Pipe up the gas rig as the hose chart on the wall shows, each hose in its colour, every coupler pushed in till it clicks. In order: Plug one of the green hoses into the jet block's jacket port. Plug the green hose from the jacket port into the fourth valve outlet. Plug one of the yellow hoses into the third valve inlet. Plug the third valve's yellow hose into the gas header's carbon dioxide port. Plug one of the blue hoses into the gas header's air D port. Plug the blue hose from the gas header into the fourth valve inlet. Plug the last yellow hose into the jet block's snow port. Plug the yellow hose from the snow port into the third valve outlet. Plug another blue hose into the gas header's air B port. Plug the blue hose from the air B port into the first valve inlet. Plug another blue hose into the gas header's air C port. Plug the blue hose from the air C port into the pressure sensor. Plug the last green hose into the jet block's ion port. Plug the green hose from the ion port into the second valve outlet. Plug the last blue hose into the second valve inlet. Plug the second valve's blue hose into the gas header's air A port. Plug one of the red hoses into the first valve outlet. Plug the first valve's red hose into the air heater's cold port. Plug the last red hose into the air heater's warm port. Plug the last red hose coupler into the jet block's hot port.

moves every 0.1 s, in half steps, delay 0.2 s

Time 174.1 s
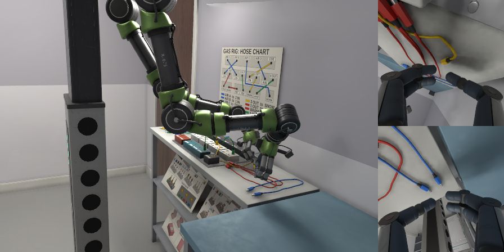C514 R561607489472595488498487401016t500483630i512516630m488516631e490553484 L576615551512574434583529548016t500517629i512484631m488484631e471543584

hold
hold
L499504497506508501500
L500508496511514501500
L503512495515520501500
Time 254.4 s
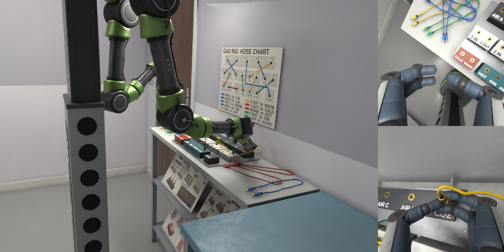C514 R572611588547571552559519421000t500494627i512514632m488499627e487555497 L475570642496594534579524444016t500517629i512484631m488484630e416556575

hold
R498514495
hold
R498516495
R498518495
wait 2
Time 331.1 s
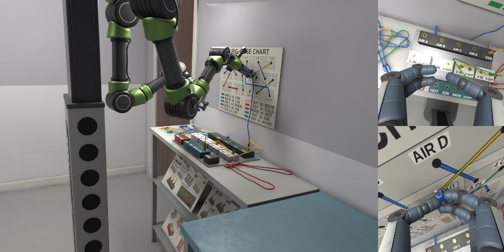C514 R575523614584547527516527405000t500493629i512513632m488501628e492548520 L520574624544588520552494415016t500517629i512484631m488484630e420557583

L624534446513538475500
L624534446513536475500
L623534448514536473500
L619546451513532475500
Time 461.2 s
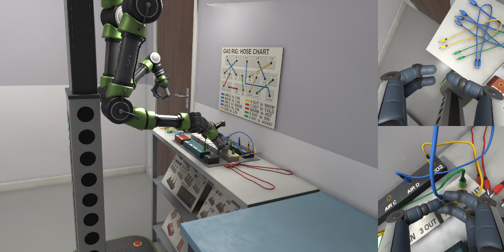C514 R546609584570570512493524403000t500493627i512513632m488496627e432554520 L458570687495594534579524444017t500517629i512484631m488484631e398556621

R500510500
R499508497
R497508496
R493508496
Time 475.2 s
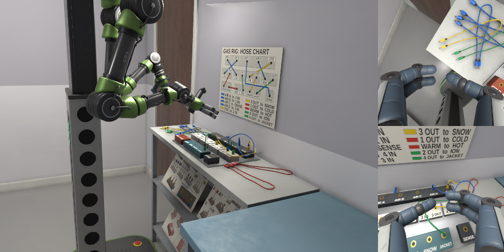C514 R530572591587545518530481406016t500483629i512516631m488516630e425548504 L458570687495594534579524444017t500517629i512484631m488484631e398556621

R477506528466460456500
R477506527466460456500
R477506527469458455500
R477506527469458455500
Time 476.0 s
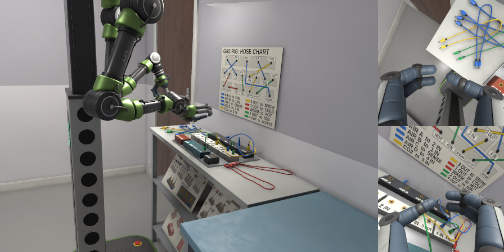C514 R524573600587514547544434439016t500483629i512516631m488516630e425547500 L458570687495594534579524444017t500517629i512484631m488484631e398556621

R479504528471456456500
R481504528471456456500
R482502527473454457500
R482502527474454455500
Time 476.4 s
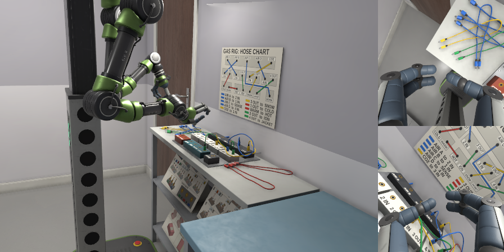C514 R520574605575503566536415461016t500483629i512516631m488516630e424547502 L458570687495594534579524444017t500517629i512484631m488484631e398556621

R482502527474454455500
R481502528475454456500
R481502528475452456500
R481502528477452457500
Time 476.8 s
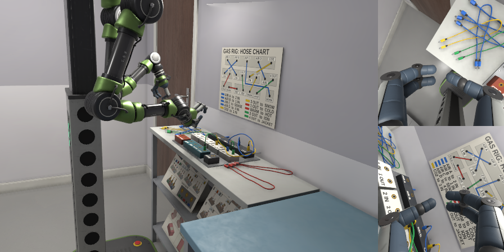C514 R517574611553497585518403485016t500483629i512516631m488516630e424549507 L458570687495594534579524444017t500517629i512484631m488484631e398556621

R484502528478452455500
R484502528478450455500
R484502528480450456500
R483500529480450456500
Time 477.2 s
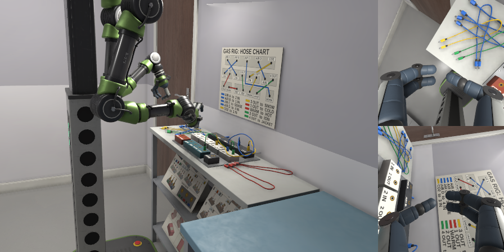C514 R514575616531498595498400498016t500483629i512516631m488516630e426551511 L458570687495594534579524444017t500517629i512484631m488484631e398556621

R483500529482450457500
R483500529482450457500
R483500529483448458500
R483500529483448458500
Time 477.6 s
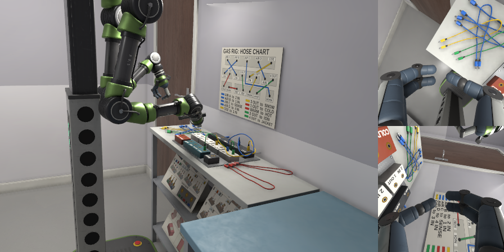C514 R510575621503505600473404505016t500483629i512516631m488516630e432553517 L458570687495594534579524444017t500517629i512484631m488484631e398556621

R483500529485448459500
R483498529485448459500
R482498531486448457500
R482498531488446458500
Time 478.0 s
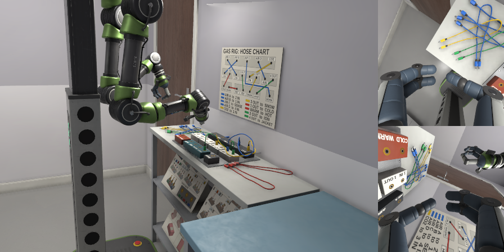C514 R507576626474518595447415501016t500483629i512516631m488516630e442556523 L458570687495594534579524444017t500517629i512484631m488484631e398556621

R482500531488446458500
R481498533490446459500
R481498533490446459500
R481498533490446459500
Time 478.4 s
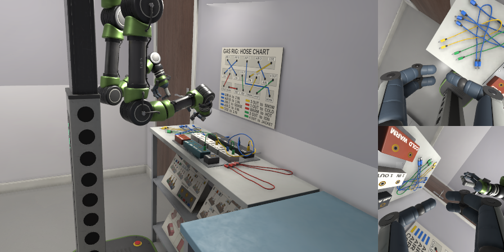C514 R503576631452533582430430488016t500483629i512516631m488516630e451557530 L458570687495594534579524444017t500517629i512484631m488484631e398556621

R481498533490446459500
R479498532491446460500
R479498532491446460500
R479498532493446461500
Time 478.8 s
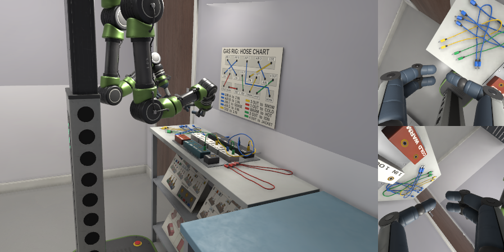C514 R500577636440550562422446468016t500483629i512516631m488516630e459557537 L458570687495594534579524444017t500517629i512484631m488484631e398556621

R478500534493446461500
R476500533494444459500
R476502533495446461500
R479502528495454466500
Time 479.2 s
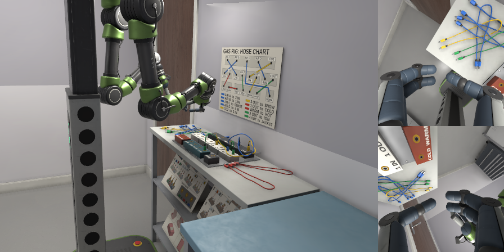C514 R497577641436564543424460449016t500483629i512516631m488516630e464556543 L458570688495594534579524444017t500517629i512484631m488484631e398556621

R485504521498464474500
R489504512497478483500
hold
hold
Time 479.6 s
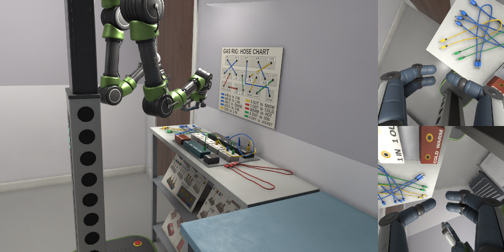C514 R494578645441576525433471431016t500483629i512516631m488516630e467554551 L458570688495594534579524444017t500517629i512484631m488484631e398556621

hold
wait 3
R500500496
hold
hold
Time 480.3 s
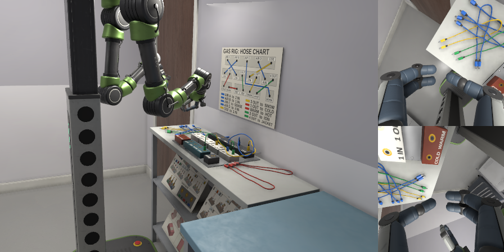C514 R494578646442578523435472429016t500483629i512516631m488516630e468554552 L458570688495594534579524444017t500517629i512484631m488484631e398556621

R497498496
hold
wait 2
B500502500
B500509500
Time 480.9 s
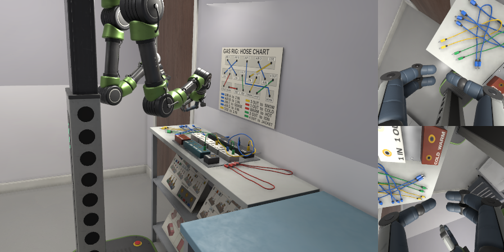C514 R494578645442578523435472429016t500483629i512516631m488516630e468554552 L458570688495594534579524444017t500517629i512484631m488484631e398556621

B500520500
B501531499
B501540499
B501548500
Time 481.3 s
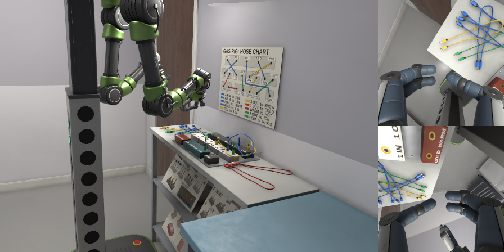C514 R493578647442578524435473429016t500483629i512516631m488516630e466554555 L457569690495594535579525444017t500517629i512484631m488484631e397556624

B501555500
B501561499
B501563499
B501564499
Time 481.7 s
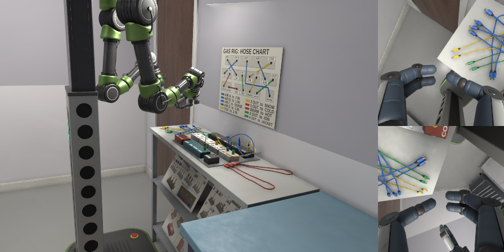C514 R485578666442578524435472429016t500483629i512516631m488516630e458554573 L449570708495594534579524444017t500517629i512484631m488484631e389556642

B501564500
B501562500
B501557500
B501551499
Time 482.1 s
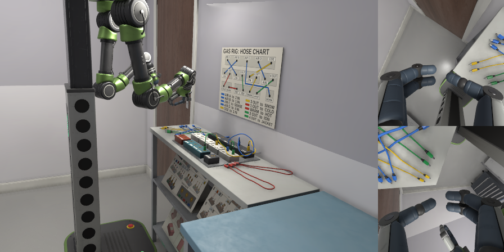C514 R474578690442578524434472430016t500483629i512516631m488516630e448554597 L438570733496594534579524444017t500517629i512484631m488484631e378556666

B501543499
B501534500
B501525500
R501498494 B500514500
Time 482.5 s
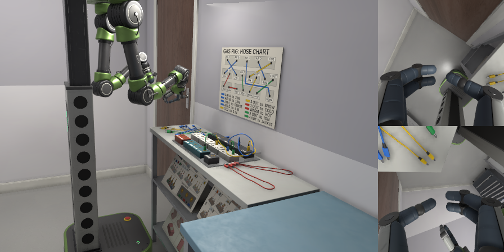C514 R465578711442578523434472430016t500483629i512516631m488516630e439554616 L430570753496594534579524444017t500517629i512484631m488484631e370556686

hold
hold
hold
hold
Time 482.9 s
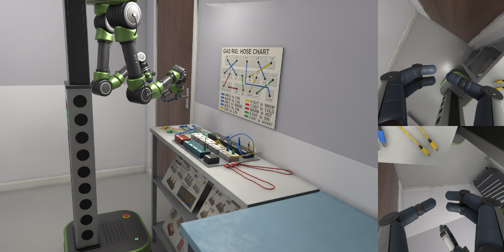C514 R463578717442578523434472430016t500483629i512516631m488516630e436554623 L427570759496594534579524444017t500517629i512484631m488484631e367556692

hold
hold
hold
hold
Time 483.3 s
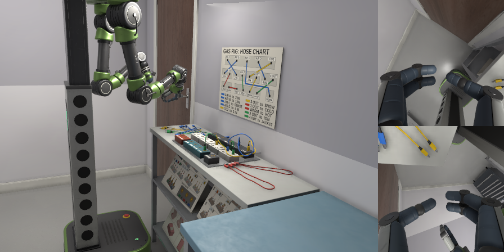C514 R463578716442578524434472430016t500483629i512516631m488516630e436554623 L427570759496594534579524444017t500517629i512484631m488484631e367556692

hold
R499530497
R499564497
R496602498
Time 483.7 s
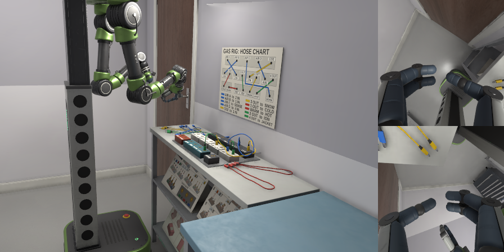C514 R463578716442578524434472430016t500483629i512516631m488516630e436554623 L427570759496594534579524444017t500517629i512484631m488484631e367556692

R496622498
R498634499
R497634496503500499500
R497618496
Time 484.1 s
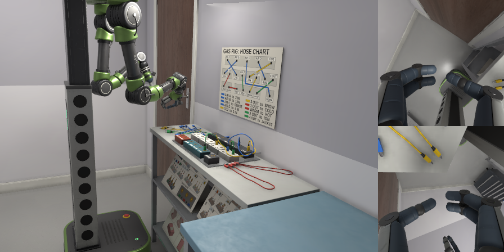C514 R463594716441578523435472430016t500483629i512516631m488516630e435555620 L427570759496594534579524444017t500517629i512484631m488484631e367556692

R497592496
R499556497501500498500
hold
hold
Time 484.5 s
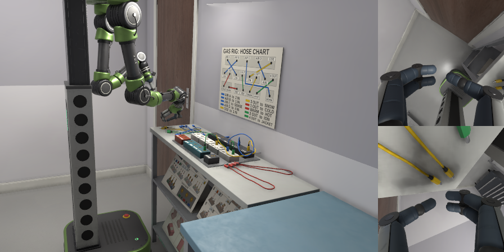C514 R463612716441577524435472429016t500483629i512516631m488516630e434555620 L427570759496594534579524444017t500517629i512484631m488484631e367556692

hold
hold
R502510496500496500500
R503520495500492500500
R504522493
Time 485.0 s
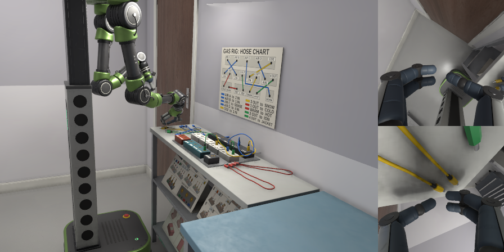C514 R463615716442578524435473429016t500483629i512516631m488516630e435555621 L427570759496594534579524444017t500517629i512484631m488484631e367556692

R502516496
R501512498
R500510500
R500510504
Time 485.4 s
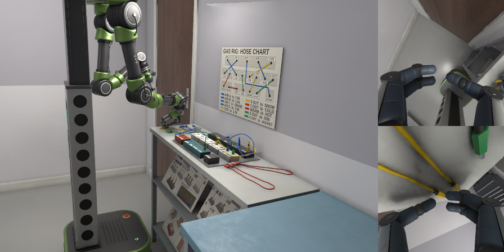C514 R463618716441578522437472427016t500483629i512516631m488516630e436554622 L427570759496594534579524444017t500517629i512484631m488484631e367556692

R501508507
R501506507
hold
hold
